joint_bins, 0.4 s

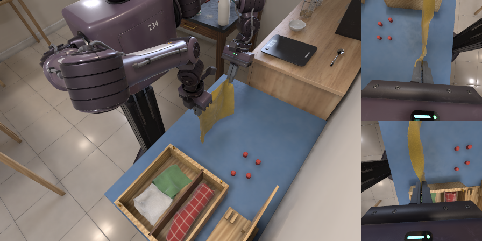R joints 116 4 -108 123 -58 11 113, 284 53 262, -1 9 -100, 100 9 0, 2. L joints 98 108 -102 144 -73 14 -137, 265 263 261, 4 -42 -91, -100 -10 0, 2. Torso joints 820. Base. Camera 651 -292 901, -48 34 -80, 69 72 -10

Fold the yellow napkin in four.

128 128 128 128 128 128 128 0 128 128 128 128 128 128 128 0 128 128 128 128
